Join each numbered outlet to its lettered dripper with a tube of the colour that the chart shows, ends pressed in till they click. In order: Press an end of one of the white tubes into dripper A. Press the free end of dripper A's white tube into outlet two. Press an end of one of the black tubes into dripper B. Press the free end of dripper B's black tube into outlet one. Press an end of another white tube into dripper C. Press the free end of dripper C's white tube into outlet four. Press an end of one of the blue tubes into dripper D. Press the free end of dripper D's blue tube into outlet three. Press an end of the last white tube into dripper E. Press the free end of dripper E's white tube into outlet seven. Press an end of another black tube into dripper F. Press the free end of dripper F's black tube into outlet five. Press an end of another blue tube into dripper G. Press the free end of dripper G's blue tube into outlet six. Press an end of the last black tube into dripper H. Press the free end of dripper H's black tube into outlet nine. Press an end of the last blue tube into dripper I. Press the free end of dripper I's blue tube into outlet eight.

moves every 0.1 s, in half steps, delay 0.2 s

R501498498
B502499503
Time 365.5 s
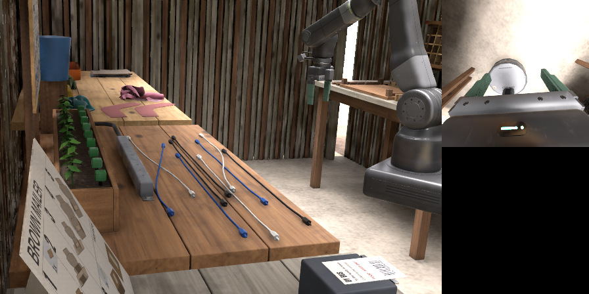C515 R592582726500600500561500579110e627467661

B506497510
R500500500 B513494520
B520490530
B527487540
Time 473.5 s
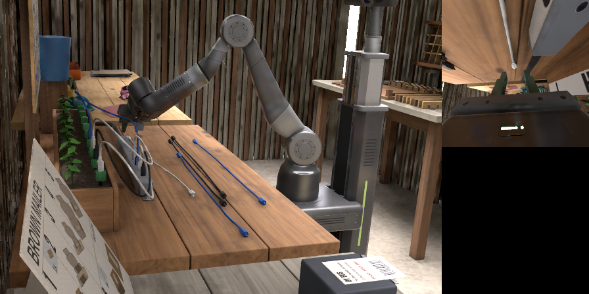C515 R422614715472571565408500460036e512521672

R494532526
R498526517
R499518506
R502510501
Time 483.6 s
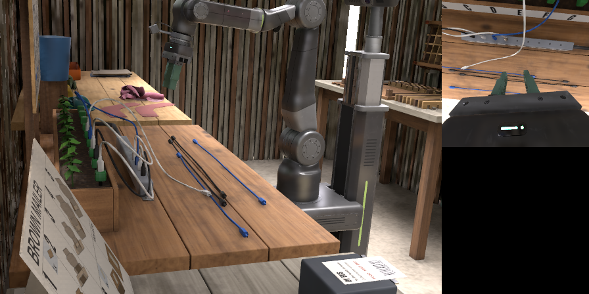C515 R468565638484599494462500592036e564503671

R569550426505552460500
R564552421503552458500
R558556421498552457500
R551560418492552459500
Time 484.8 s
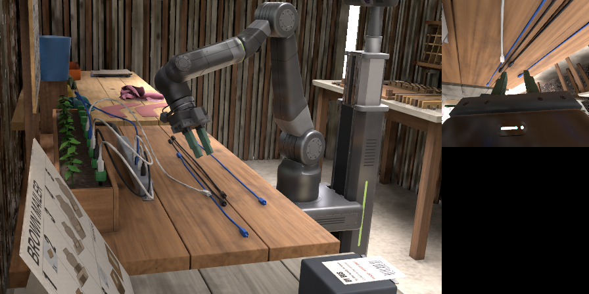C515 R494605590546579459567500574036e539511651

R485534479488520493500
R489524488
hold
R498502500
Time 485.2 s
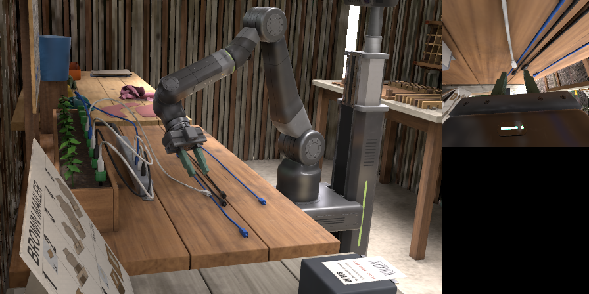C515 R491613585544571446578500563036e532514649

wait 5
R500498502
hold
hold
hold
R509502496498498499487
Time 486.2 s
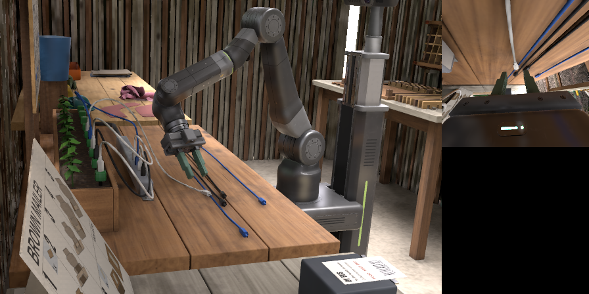C515 R490613585544571445578500563036e532514649

R516506488495498495500
R520510481494498493500
R520514479495498495500
R520520479493496496500
R517522484493496496500
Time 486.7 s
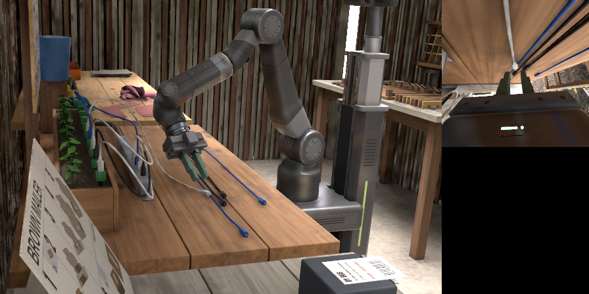C515 R493615582547568444577500564023e530515646

R512522489
R507518494
R504512499
R502506501
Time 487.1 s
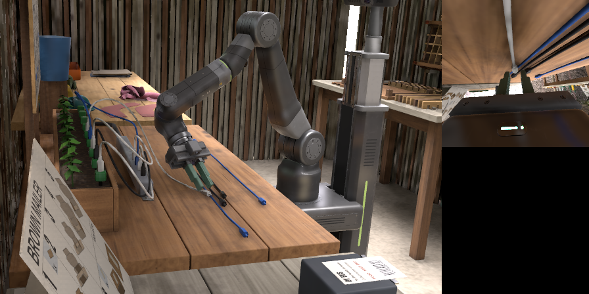C515 R496620578550565442575500566023e528518643

hold
hold
R502498501500500500478
hold
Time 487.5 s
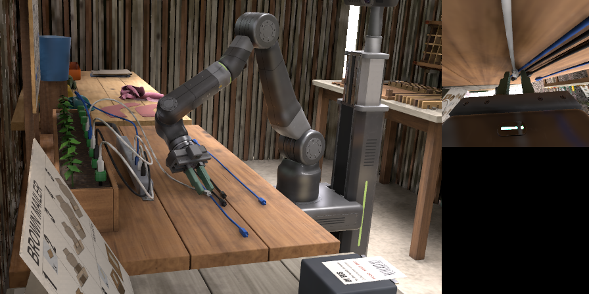C515 R496621578550565442575500566022e527518643

hold
hold
hold
hold
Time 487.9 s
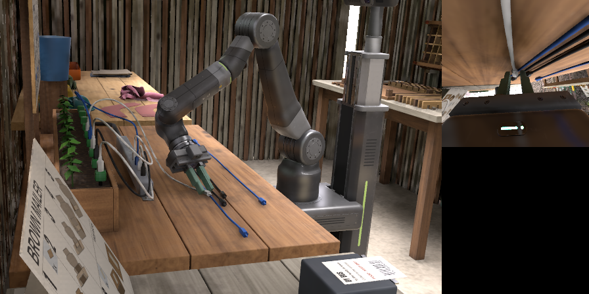C515 R496621578550565442575500566012e527518643

hold
hold
R500480508502498501500
R500460516505494505500
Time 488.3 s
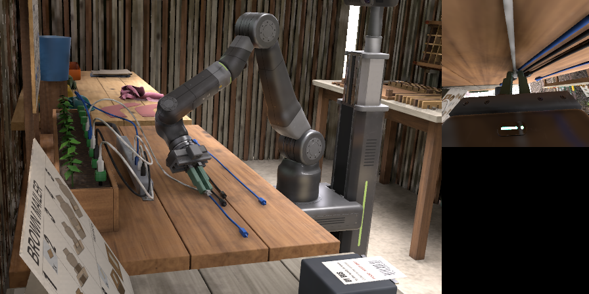C515 R496621578550565442575500566012e527518643

R498448537513482513500
R497446558521470522500
R492448582528460531500
R486452598529454538500
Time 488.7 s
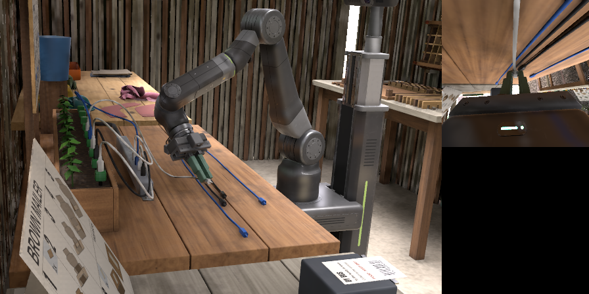C515 R496612585550574455567500574012e534513647

R477458606526452541500
R472464611525454544500
R467470612521454546500
R462474609517452547500
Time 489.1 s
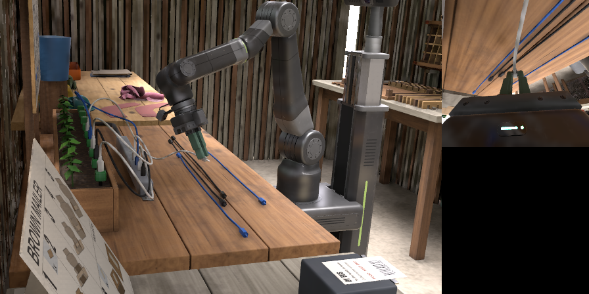C515 R490602610531594488535500594012e545508655

R453480607513452548500
R446484605509454549500
R442486602504454551500
R436490597500454551500
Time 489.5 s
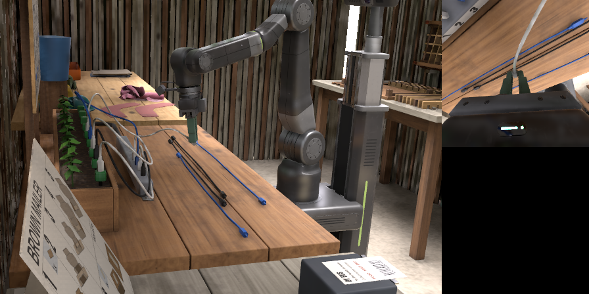C515 R482599630503600500506499600012e557504665

R431494590495454550500
R425496583493454549500
R424500571490456545500
R425504556487460542500
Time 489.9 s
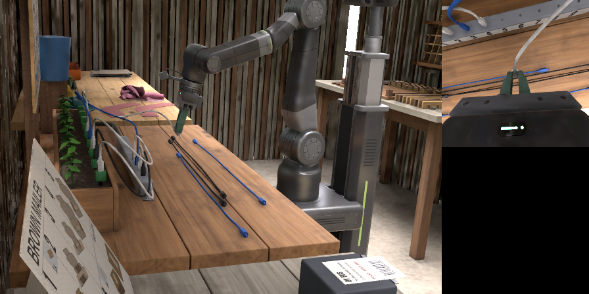C515 R467597649469595492473499596012e567503673

R430508543486466536500
R434510534485472532500
R438512525486474528500
R440514514485474524500
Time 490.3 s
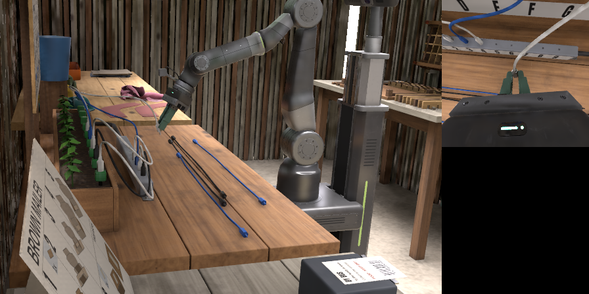C515 R452598658450582472449498586012e562503674

R441516503483474523500
R441518495483474523500
R446520488489482515500
R451522483
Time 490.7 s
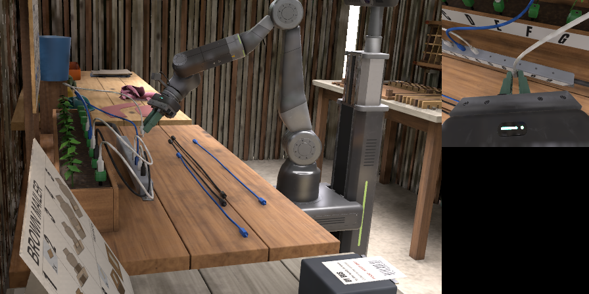C515 R439602660444568453434498575012e546506676

R467518481499498502500
R480512486
R494504493
R499500496
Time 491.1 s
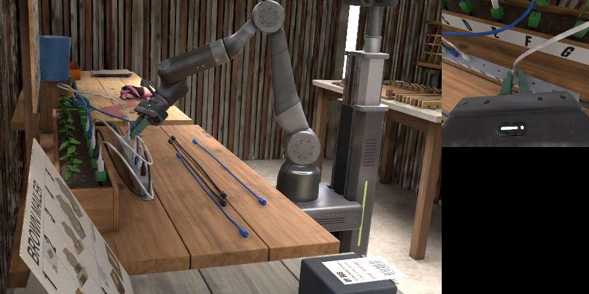C515 R431606656444565449432498573012e537508676

hold
R502500500
hold
hold
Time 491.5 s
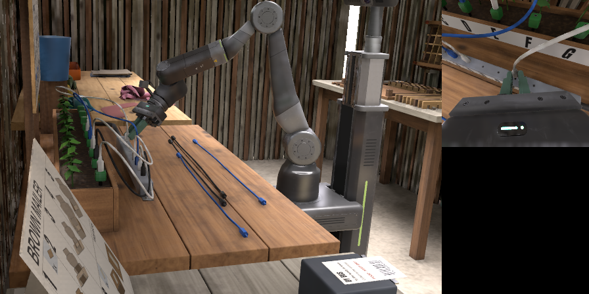C515 R431606656444565449432498573012e536509676

hold
hold
hold
hold
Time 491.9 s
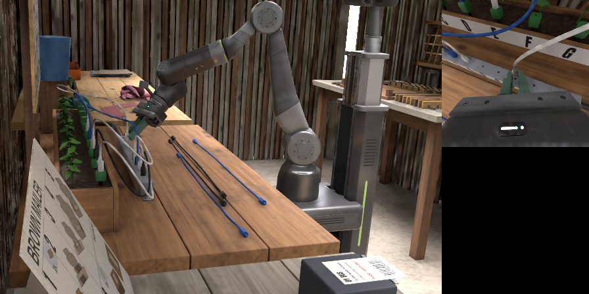C515 R431607656444565449432498573012e536509676

R502504500500500498500
R504508499497500497500
R504512499
R502514501
R502518500
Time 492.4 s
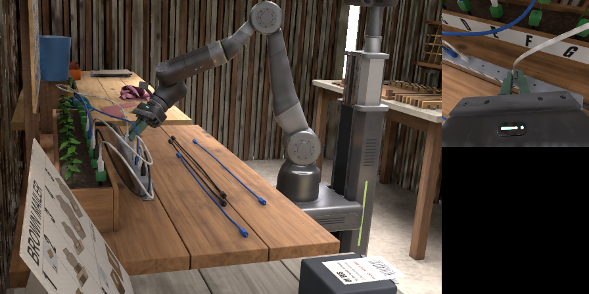C515 R431608656445565448432500573012e535509676

R502518500
R502520500
R502522500
R502520500
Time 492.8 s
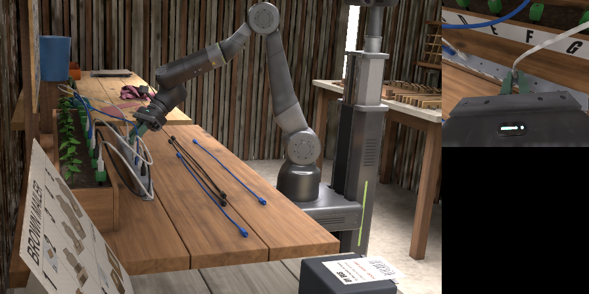C515 R431611656444565448432500573012e533510676

hold
hold
R502510500503500497514
R502508500503500497509
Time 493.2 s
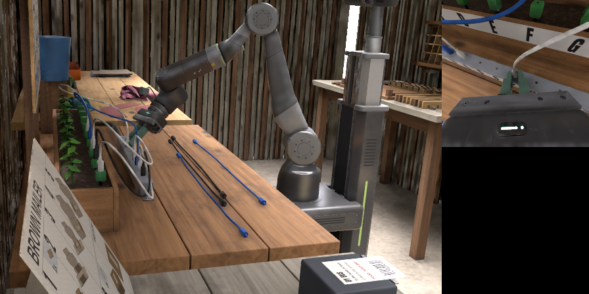C515 R431612656444564448432500573012e532510677

R502506500
R502504500501500498514
hold
R502498501
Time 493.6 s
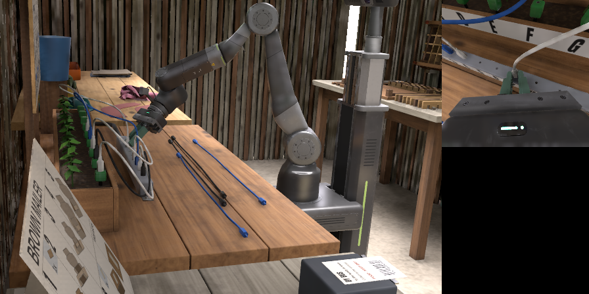C515 R431612656444565448432499573021e532510676

R513486511
R528470522501500498500
R543454533507496494500
R554444539514488489506
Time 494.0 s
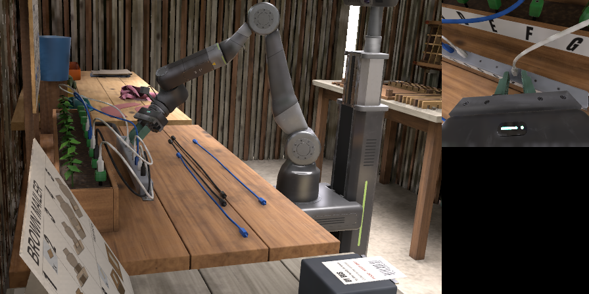C515 R435608659446567449431500573026e536509677

R569438541526476478500
R580434545538466469504
R587432549545462465500
R590432551550460468500
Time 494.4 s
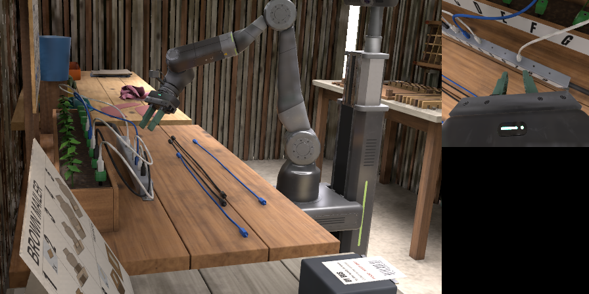C515 R450595669468584457419499558036e550505677

R592434552553460471500
R593440556554460475500
R593454567555460479500
R588476576558460483500
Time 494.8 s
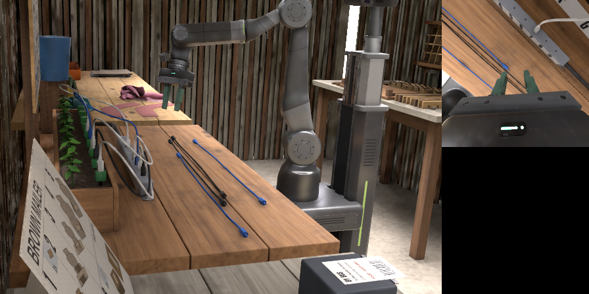C515 R467583679492598482406499535036e561503675

R555522580558462486500
R518566576559462490500
R484590565560460494500
R463594554559460499500
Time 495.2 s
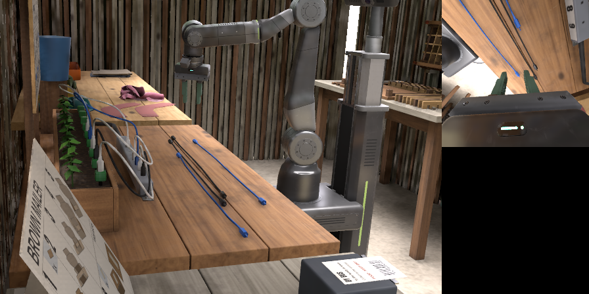C515 R479587695501597523400499508036e566503675

R450588540556462503500
R445578529551464507500
R451562520541470509500
R460548511529476510500
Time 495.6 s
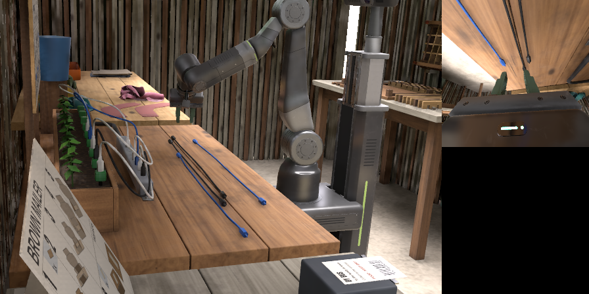C515 R469605705489580559402501481036e550505672

R470532505516486507500
R480522501
hold
R498504500500498500500
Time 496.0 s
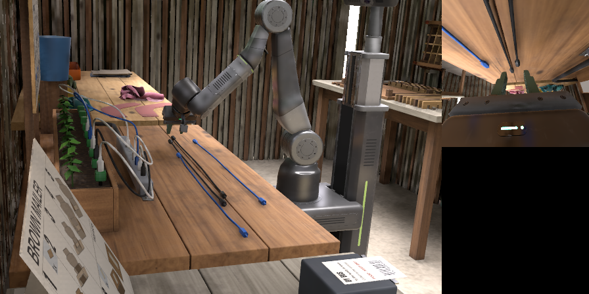C515 R462613706479571568405500470036e540508670

R500500500
hold
hold
hold
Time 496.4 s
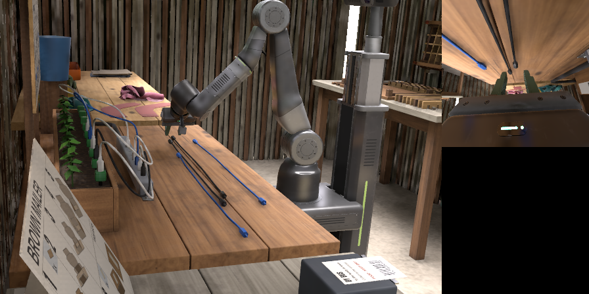C515 R462613706479571567405500469036e539508670

hold
R501498498
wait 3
R498502511500500500486
R496506519
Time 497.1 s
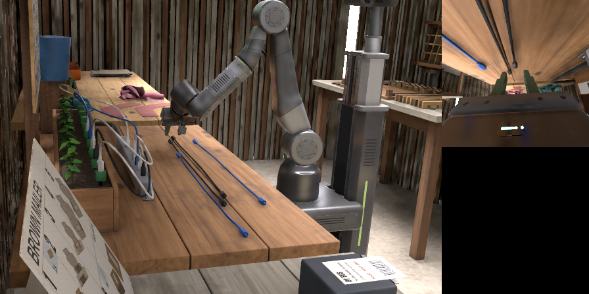C515 R462613706479571567405500469036e539508670

R494512526
R492518528500500502500
R492524528
R495526524
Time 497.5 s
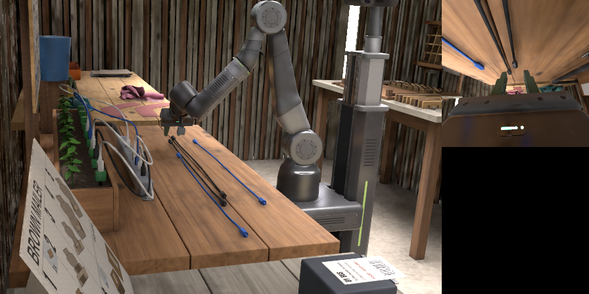C515 R460616712478571567405500470022e536509671

R497522515
R500520508
R500514502
R500508500
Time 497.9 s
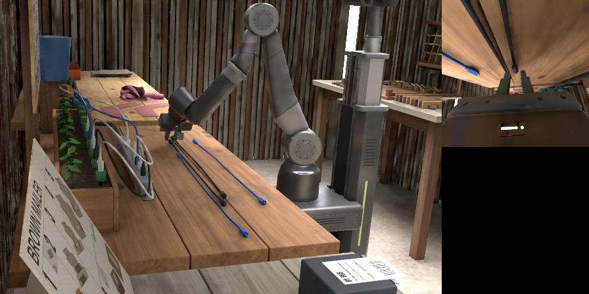C515 R459621715478570568405500470022e531511673

hold
hold
R502498500500500500478
hold
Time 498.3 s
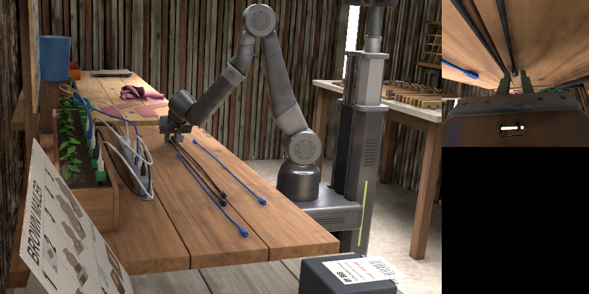C515 R459622715478570568405500469022e530511673

hold
hold
hold
hold
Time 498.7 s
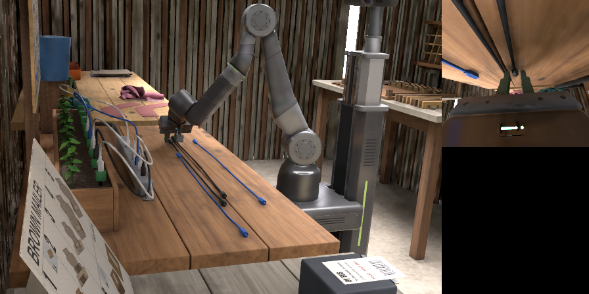C515 R459622715478570568405500469013e530511673

hold
hold
R500478498498502500500
R499456496494504499500
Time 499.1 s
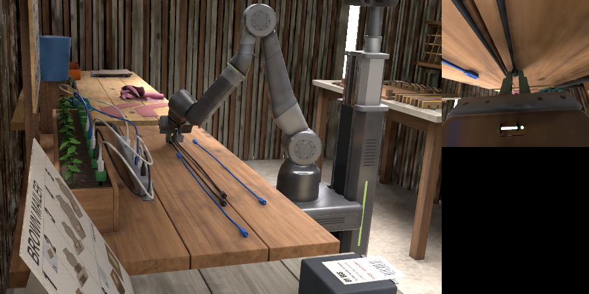C515 R459621715478571567405500470013e530511673

R494434491485510495500
R488420482473514492500
R479408470465518490500
R470402460459520491500
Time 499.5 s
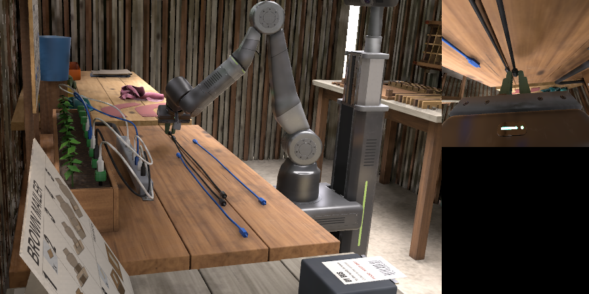C515 R457609713484578560403499476013e539508673

R460402454457522492500
R456404451455522494500
R451408448456522496500
R447412447458520497500
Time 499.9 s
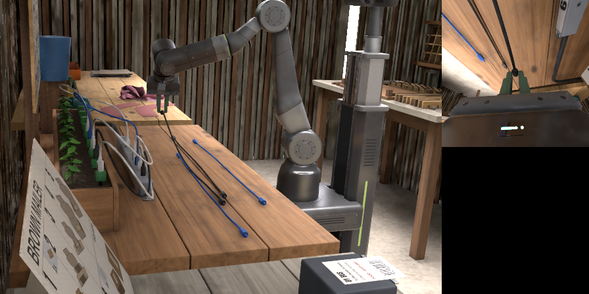C515 R448586702497595531400499493013e539508674

R440418444459520499500
R435422441457522502500
R430426438456522504500
R423432434456522504500
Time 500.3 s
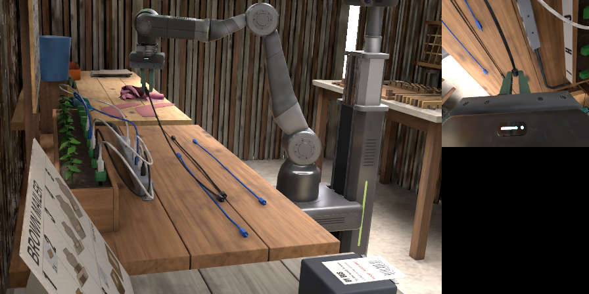C515 R437571691500600505400499506013e529512675

R414446430456524506500
R409464425457524508500
R406492423455524510500
R410522422456524512500
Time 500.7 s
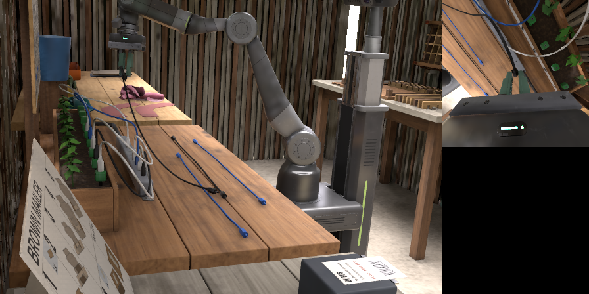C515 R416558674492595470403499523013e513520676

R424556429456524514500
R442578435457522516500
R462586443459522518500
R479584445465522516500
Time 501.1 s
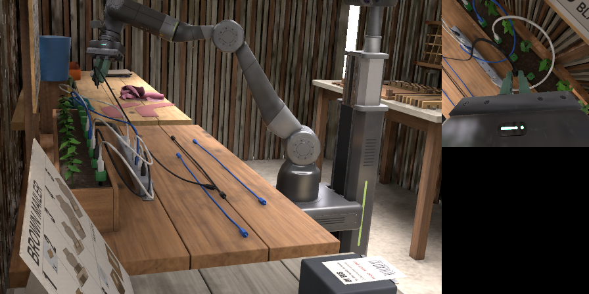C515 R401571659477580444407499538013e508524677

R495572452479516509500
R503558458492508502500
R507536468498502500500
R507520478
